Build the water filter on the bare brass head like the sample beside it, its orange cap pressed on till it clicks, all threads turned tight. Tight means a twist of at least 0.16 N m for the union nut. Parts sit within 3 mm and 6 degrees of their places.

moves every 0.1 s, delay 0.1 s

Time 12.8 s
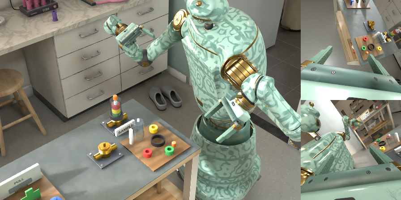C538 R492719629565507425429540442110e492773693 L551727503432573490478494597110e635744510

hold
R501497501e500494508 L501497501
R502490501e500482521 L502490501e503490500
R503482501500500501500e501469528 L502482501500500501500e505481500
R502476501e501462527 L502476501e505475499
R501472501e500459524 L501472500e504471496
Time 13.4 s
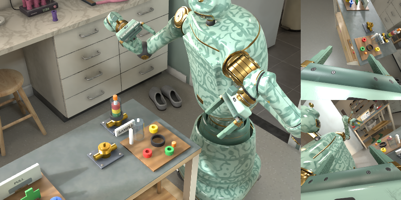C538 R493713629565507425429539442110e492766700 L551722504432572490478493597110e636739510

R500474500e501463518 L501474500e503472496
R500477500e502467514 L500478500e503476498
R500480500e504470512 L500481500e503478499
R500480500e504470511 L500480500e503477499
R500481500500500499500e504470511 L500480500e503478499
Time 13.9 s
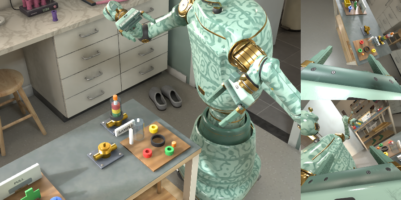C538 R492700629565507425429539442110e493746710 L551709504432572490478493597110e637725508

R499483500e504470511 L499482500e503479500
R499489499e505473511 L499488500e503483502
R499496499e503483509 L499496500e502492501
Re501494504 L500500500500500499500e500499500
hold
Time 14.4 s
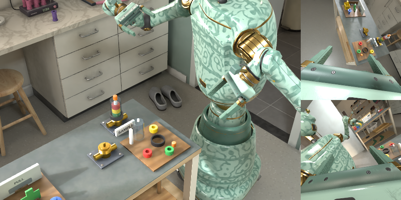C538 R492694629565507425429540442110e495732715 L551703504432573490478493597110e639716509

hold
hold
hold
hold
L499501500501500501500
L497503500503499501500
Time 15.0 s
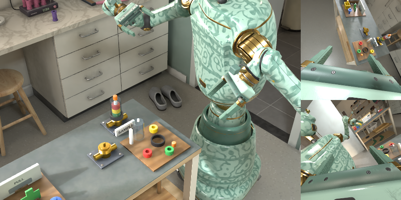C538 R492694629565507425429540442110e495732716 L551703503432573490478493597110e639716509

L496504501505498501500e495506499
L494505501506498501500e492508498
L492507501508498501500e492509499
L490509502509498501500e491510499
L489511503510498502500e489511500
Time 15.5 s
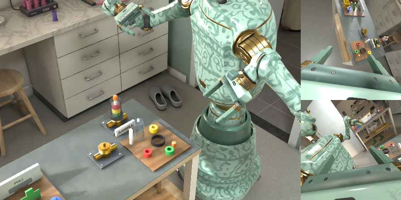C538 R492694629565507425429540442110e495732715 L548706504431573495475483595110e636719508

L486512504512497502500e487514500
L483512506513497501500e484514499
L480513508513498500500e481513497
L478514511514499500500e479514498
L475514514515499500500e477515498
